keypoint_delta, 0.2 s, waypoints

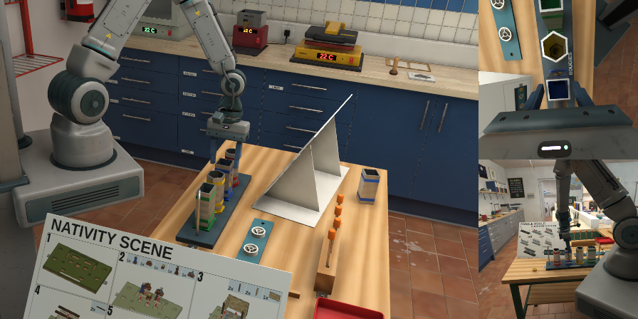R 4 585 1148, -3 99 -13, -96 0 27, 58. Base. Camera 714, 3 45 89, 100 -8 0

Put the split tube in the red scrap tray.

R500516500500500500500500500 B500500500
